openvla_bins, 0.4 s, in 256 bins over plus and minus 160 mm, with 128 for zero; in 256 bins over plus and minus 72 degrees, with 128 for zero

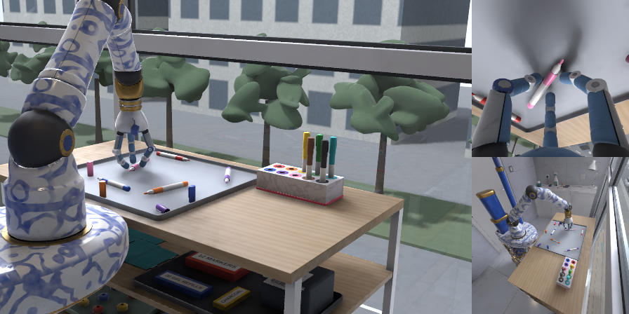R -282 13 1566, 0 95 32, -97 -8 23, 34, tips 0 -24 147, 22 13 146, -22 13 146. Base. Camera 1222, 2 -97 -25

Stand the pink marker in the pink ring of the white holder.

128 134 130 128 128 128 36 128 133 128 125 126 128 132 126 128 128 128 128
